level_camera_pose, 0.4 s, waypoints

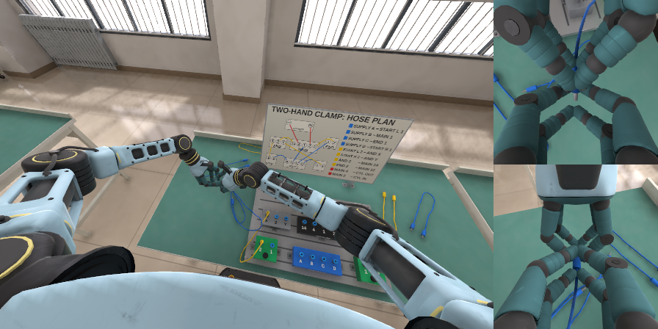R -112 599 350, -64 71 30, 42 0 91, 0, tips 19 -2 130, 19 6 132, -19 8 132, -19 -6 132. L -147 634 368, 45 87 -21, -43 0 -90, 6, tips 18 11 129, 19 -11 130, -19 -8 129, -19 3 129. Base. Camera 766, 0 81 59, 100 0 0
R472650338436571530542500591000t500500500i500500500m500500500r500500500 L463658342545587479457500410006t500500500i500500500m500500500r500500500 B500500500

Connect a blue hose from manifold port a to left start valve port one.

Rt500532474i500454454m500453455r500548453 L463658342545587479457500410010t500503500i500497500m500497500r500503500
